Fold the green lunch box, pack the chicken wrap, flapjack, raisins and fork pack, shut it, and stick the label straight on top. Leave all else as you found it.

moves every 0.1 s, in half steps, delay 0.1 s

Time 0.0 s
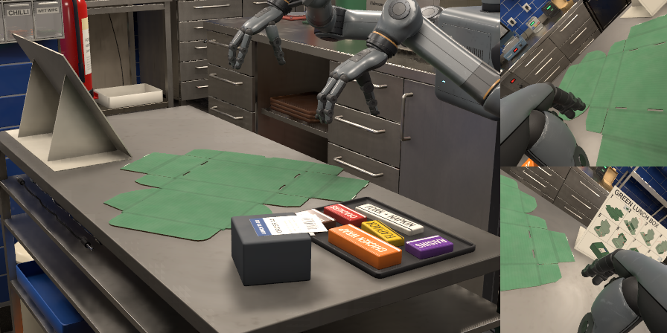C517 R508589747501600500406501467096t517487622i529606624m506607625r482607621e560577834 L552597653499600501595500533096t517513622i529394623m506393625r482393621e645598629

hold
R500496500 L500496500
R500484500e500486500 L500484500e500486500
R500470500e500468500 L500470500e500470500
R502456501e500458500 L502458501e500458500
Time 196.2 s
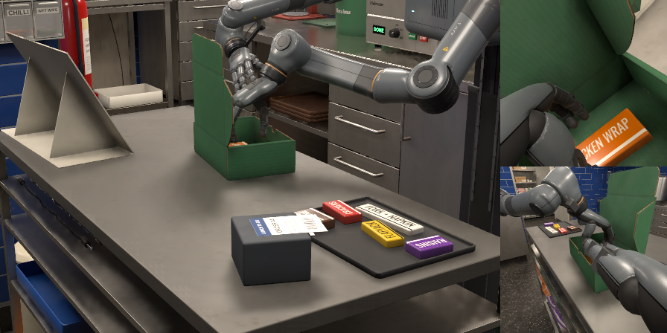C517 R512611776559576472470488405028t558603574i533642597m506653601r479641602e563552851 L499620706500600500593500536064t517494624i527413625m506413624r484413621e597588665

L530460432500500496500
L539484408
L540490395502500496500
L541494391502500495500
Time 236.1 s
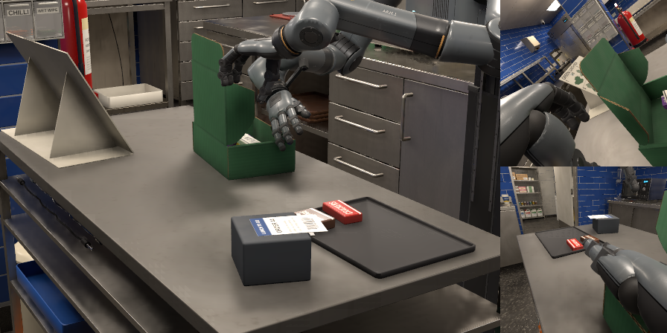C517 R536622695558577472472487405028t558603574i533642597m506653601r479636605e566594803 L499581651470593522576537448060t516492624i527416625m506415625r484418621e619561624

R482452531497506516500r499505495 L412448540492456483500
R467474555492510534500r499507494 L406454550491458485500r500499500
R457488573486512546500r499506494 L407458557493460486500
R453496582485514554500r500504496e557506573 L414466565493460486500
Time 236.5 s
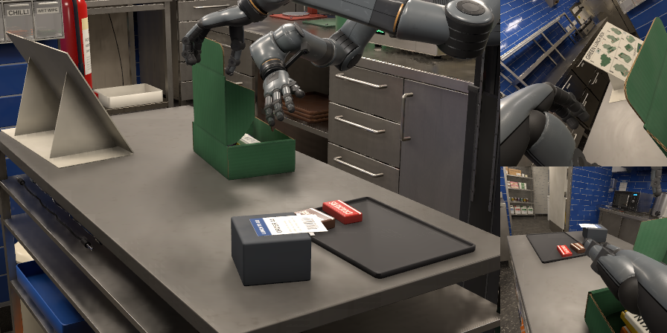C517 R530613702543584466470478407028t558603574i533642597m506653601r478641600e566592811 L480570659477597508593524472060t517491624i527415625m506415625r484415621e602552628

R450500583486514557500e565506570 L431482577494464489500
R453500578487514555500 L452496590497470492500
R451498561485518550500 L464506598499474493500
R449496537483524543500 L470510598501476494500
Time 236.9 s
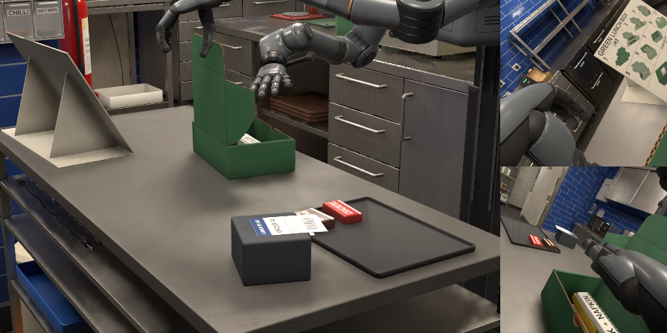C517 R518613719502589454473456414028t558603574i533642597m506653601r478644597e579593826 L467567675485599501599515496060t517491624i527415625m506415625r484415621e583548642

R443492501482532531500 L480510590501478494500
R440488467480538520500 L491508575500482496500e470492548
R442486448479540513500 L504506545
R451488443480538511500 L516502518500498500500
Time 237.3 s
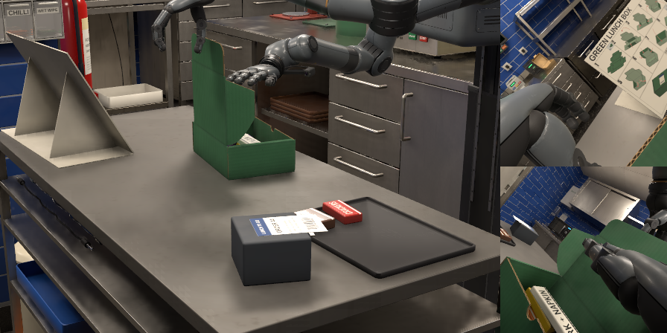C517 R504610718472579445465438430028t558603574i533642597m506653601r478644597e590598822 L464568693489599499599511510060t517491624i527415625m506415625r484415621e573546655

R466494454485528509500
R476500470491520505500e517512442
R478504480494514504500e505506463
R482504486494510504500e504504471
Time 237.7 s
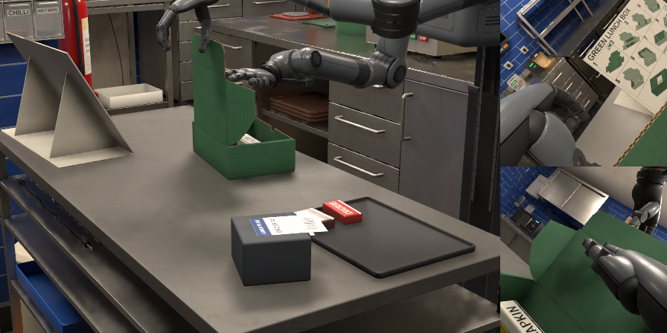C517 R496609709457572445456430444028t558603574i533642597m506653601r478644597e596604804 L466568694489599499599511511060t517491624i527415625m506415625r484415621e573547655

R491502490497506503500e504502482
Re501500492 L502500501
R501500498
Lt500501500
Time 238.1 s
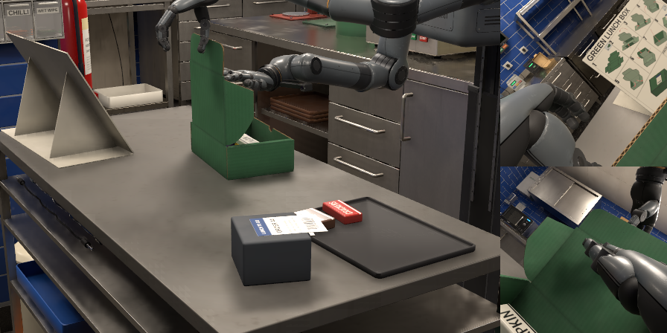C517 R494609708454570445455428447028t558603574i533642597m506653601r478644597e597605800 L466568694489599499599511510059t517491624i527415625m506415625r484415621e573547655

Rr500501499
Lt500502500
L502500501t500502499
R498502499 L504498502
L503496503
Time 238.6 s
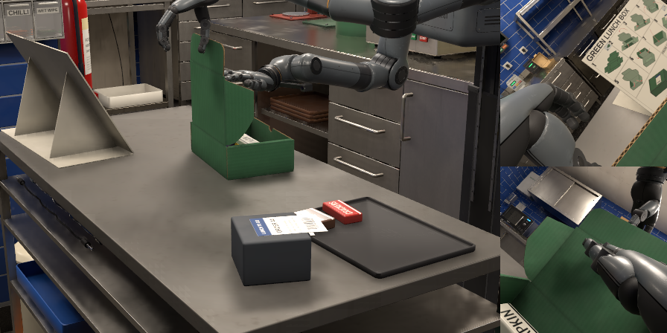C517 R494609708454570445455428447028t558603574i533642597m506653601r478644597e597605800 L466568694489599499599511510060t517491624i527415625m506415625r484415621e573547655

hold
R499500502
hold
Rr500500501
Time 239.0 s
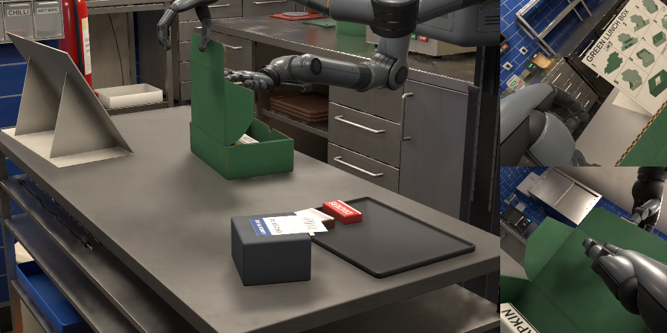C517 R494610708453569445456428447028t558603574i533642597m506653601r478645596e597605800 L466568695489599499599511510060t517491623i527415625m506415625r484415621e573547655

L505502502501498498500t500502501
L515504506501496494500
Rr500499501 L524506511500494491500
Rr500498502 L527510512501496487500t501502500
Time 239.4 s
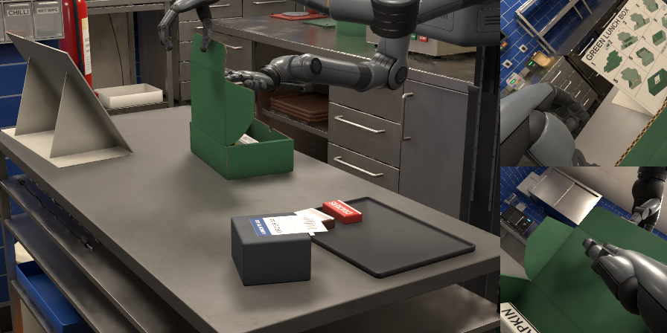C517 R494610708453569445456428447028t558603574i533642597m506653601r478645597e597605800 L467568695490599499599510511060t516491624i527415625m506415625r484415621e573547655

Rr500498501 L529514513502498486500
Rr500500499 L527518512503498484500
L527524512503500484500t501503500i500501500m500501500r500501500
Rm500500501 L526528511501500483500
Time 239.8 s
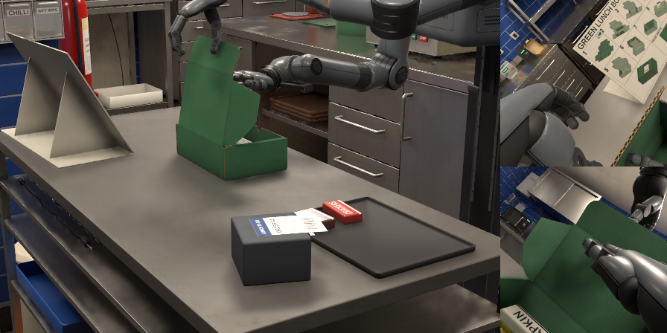C517 R494610708453569445456428447028t558603574i533642597m506653601r478643599e597605800 L473571697499600500599501514057t517488624i527415625m506415625r484415621e573548656

Rm500501500 L524534511501500483500t500503500i500504500m500504500r500504500
Rm500502498 L518538508502500486500t501500500i500502500m500502500
Rm500502498 L515540505501500487500t500505500i500503500m500503500
Rm500503496 L513538501501500492500t500506501i500501500
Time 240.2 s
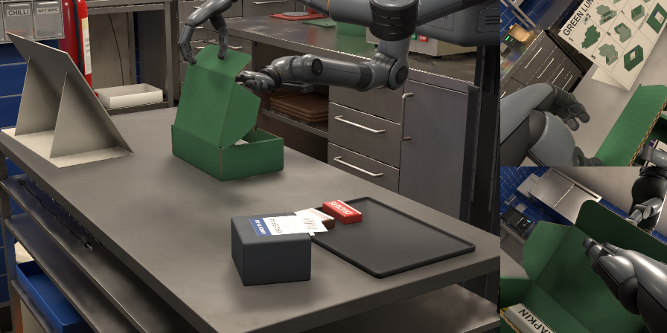C517 R495610708453569445456427447027t558603574i533642597m506651605r478644597e597605801 L479576700512599502598488514048t517482623i527418625m506417625r484418621e573549657

Rr500499501 L509534500501500494500t500508501
Rm500504495 Lt499510501
Rr500499502 L503512499t499509500
Rm500504494 Lt500507500
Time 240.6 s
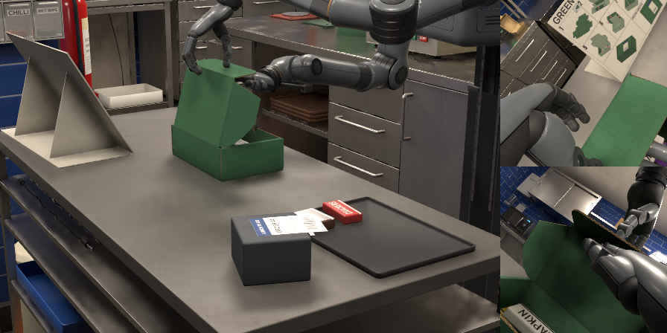C517 R494610708453569445456428447027t558603574i533642597m506650605r478643597e597605801 L481581701517599502598483514050t517486624i527419625m506419625r484419621e573550657

Rm500504494r500501499
Rm500504493
R489500500501492498500m500504493 L495508496500494496500t500504500i500499500m500498500r500499500
R476502505500478500500m500504492 L485510494503482488500
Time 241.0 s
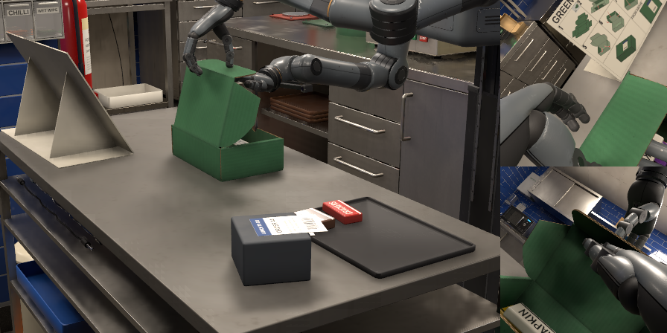C517 R494610708453569445456428447027t558603574i533642597m506651604r478643598e597605800 L481581701517599502598483514055t517490624i527419625m506419625r484419621e573551657

R466504507500472500500m500504492r500501499 L478510495502478486500t500499500i500501500m500501500r500501500
R464506508499476497500m500503495 L477512497501482487500t501490499i500505499m500504499r500501500
R467506505500486496500m500499502r500501499 L481510494499488497500t502478498i499511499m500507499
R475504498m500499503 L483508488499494508500t503468494i499516497m500508498
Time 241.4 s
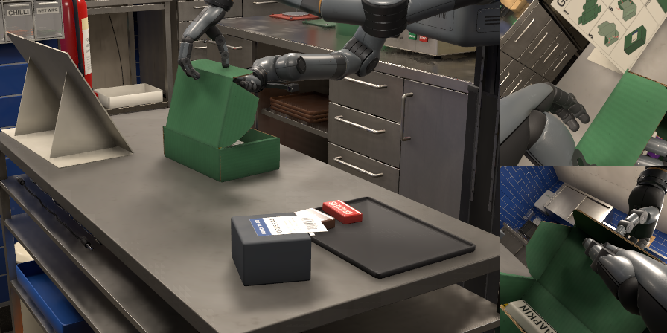C517 R489611709463569438466428440029t558603574i533642597m506655597r478644597e576596817 L478582700526596507593473525055t516491624i527420625m506419625r484419621e569547664

R487500490m500497504 L489506486t501500500i500495500m500497500
L496506489498498505500t501510501i501491501
L497508497t500517502i501490501
Lt500513501i500497501
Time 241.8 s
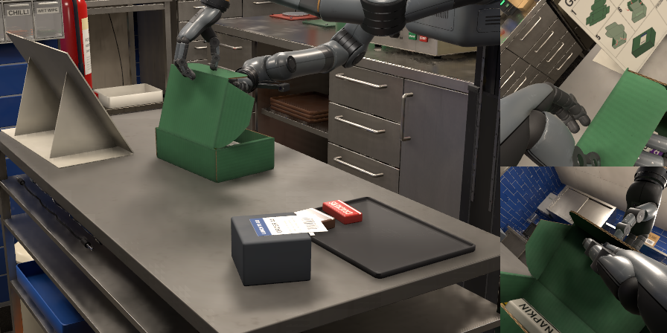C517 R486611708465569437466428439028t558603574i533642597m506653601r478644597e570592819 L475582698522597507593477528043t517480623i526421624m506421624r484419621e569547664

Li500501500
R508504506509500495500r500500501 L501508498502498496500
R527510523520502489500 L501514498505494489500
R542512543529502484500r500499501e553524504 L501522498505490483500t499499500
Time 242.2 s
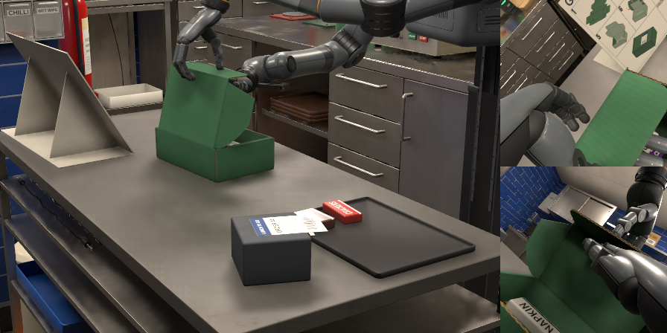C517 R487612709466571439465430438028t558603574i533642597m506653601r478645596e571592818 L475583699523597507593476529058t517493624i527419625m506419624r484419621e569547665

R548510559532498481500r500501499e535504529 L503528499508486477500t499497500
R551506568534492482500r500501499 L503530499507488479500t499494500i500504500m500504500r500504500
R549506576534488482500r500499500 L501530498503492488500
R542504582531484483500r500500499 L499526497500496500500t501499500i500501500m500504500r500505500
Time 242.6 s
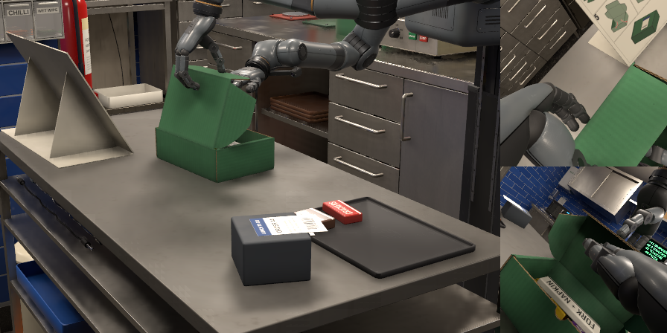C517 R497614721476587456460450423028t558603574i533642597m506653601r478645596e579593824 L476587699536592515585461534058t516493623i527419625m506420624r484420621e566544672

R530504585528478486500r500499500 L500526496497498507500m500504500r500505500
R506506590525472489500 L500524496495500511500m500499500
R476506599517468492500r500500501e466428553 L498520495494500515500t500491500i500504500m500500501
R456506605511464496500e467442531 L496520494492500518500m500499500e515522465
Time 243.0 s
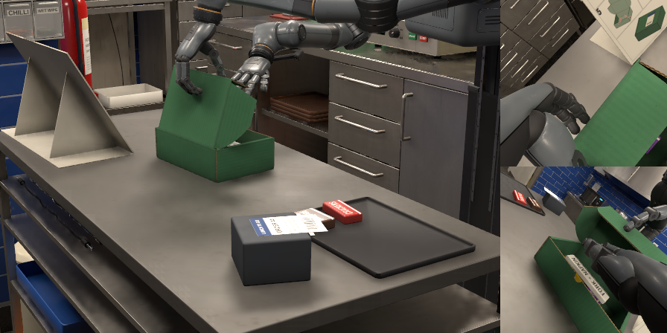C517 R504616740490596473469471409028t558603574i533642597m506653601r478644597e575580840 L476590698533593514586464536057t517495623i527420625m506424624r485426621e567547671

R449502604508462497500e466456513 L494518493490500522500m500501500
R454500589506468496500 L495514491491500520500
R465498563503476497500 L495512491493500516500
R479500539503486499500r500500499 L495508491495500511500
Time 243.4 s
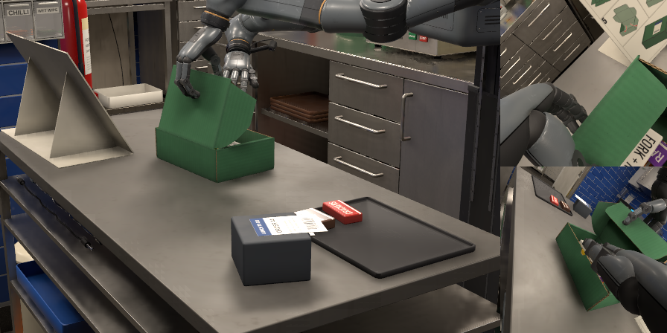C517 R496617761498598478492478403028t558603574i533642597m506653601r478645597e569571844 L475593697520598509590478538051t516491623i526423625m506424624r485427621e570551665

R491500516
R497500503r500500499
hold
Lt501492500i500504500m500504500r500502500
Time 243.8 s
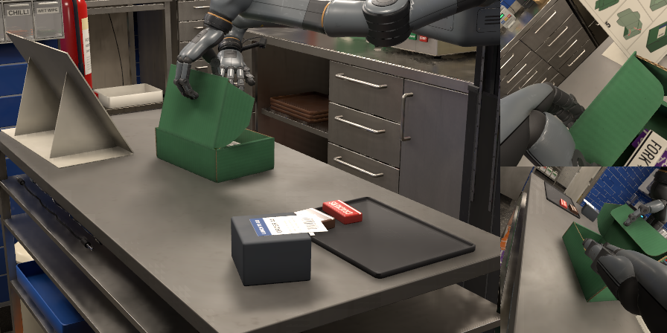C517 R493617766500598479498479402028t558603574i533642597m506653601r478644597e567570844 L474593697516599507591483539050t516490623i526423625m506424624r485427621e571552663

Lr500504500
Rr500500501
R500500500500498500500
L499504497
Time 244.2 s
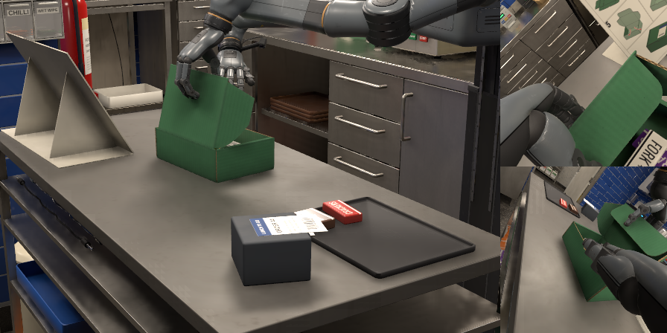C517 R493617766500598479498479402028t558603574i533642597m506653601r478644596e566570844 L474593697515599507591483539045t516487623i526424625m506428624r485430621e571552663

R505484509503502499500 L505504498499502502500
R522442529509508500500 L520504500497508501500
R538406547515512500500 L533504499498514499500t500496500i500504499
R547392551516512498500 L540502498500516500500t499494500i499507499m500502500r500502500
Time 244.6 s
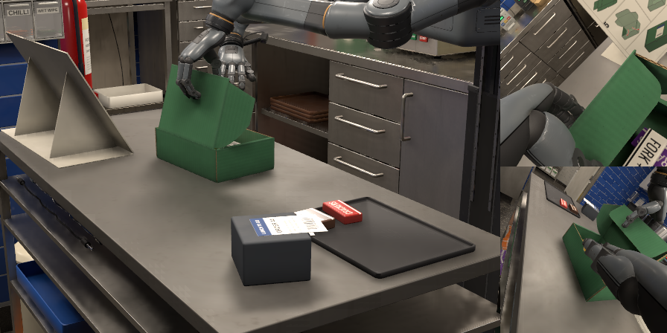C517 R494612769500598482496482402028t558603574i533642597m506653601r478644597e568566848 L475594697515599506592484536044t517486623i526423625m506428624r485431621e572553661

R541410542513510499500 L541502501500518500500
R521452522507504499500 L539502500500518500500
R504488506 L535502500501516498500
R497500501501500498500 L534504502501516498500
